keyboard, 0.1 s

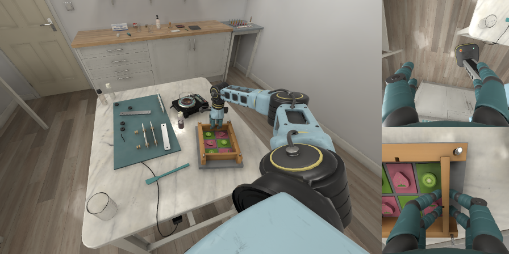R 132 592 589, 1 100 0, -4 0 100, 5, tips 19 -10 130, 19 11 131, -19 11 131, -19 -10 131. L -480 178 -110, 0 100 0, 85 0 53, 112, tips 19 66 131, 19 -66 131, -19 -66 131, -19 66 131. Base. Head -43 46. Camera 653, 0 72 70, 100 0 0

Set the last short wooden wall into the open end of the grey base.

R> x5
